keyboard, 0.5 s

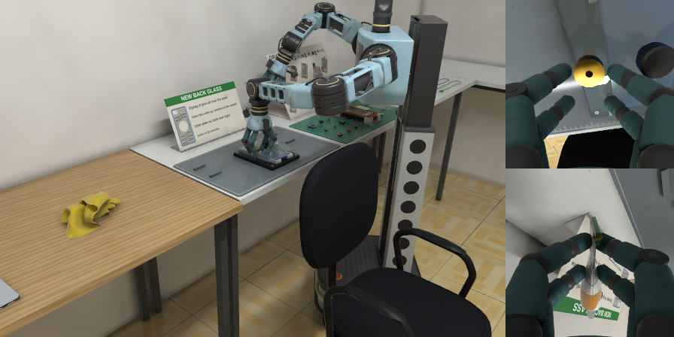R 55 533 1877, -46 88 -10, 29 4 -96, 0, tips 19 -4 129, 19 9 129, -19 13 129, -19 -11 130. L 22 633 1495, 0 100 -1, 83 0 56, 33, tips 19 24 131, 19 -25 131, -19 -24 131, -19 24 131. Base. Camera 685, 0 43 90, 100 0 0

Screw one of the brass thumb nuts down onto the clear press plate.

L> d4 r1 w7 q23 x1
